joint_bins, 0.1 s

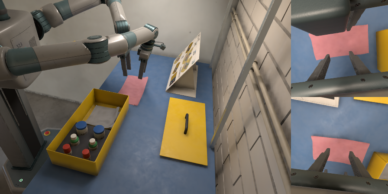R joints 96 -14 -99 43 -72 89 67, 663 171 127, -11 2 -99, -19 -98 0, 66. L joints 113 39 -117 115 95 -69 62, 572 190 126, 11 -2 -99, -19 -98 0, 66. Torso joints 645. Base. Camera 684 -831 765, 1 78 -63, 100 4 6

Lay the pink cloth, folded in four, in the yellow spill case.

125 129 126 131 126 124 130 131 125 127 125 128 124 132 131 131 128 128 128 128
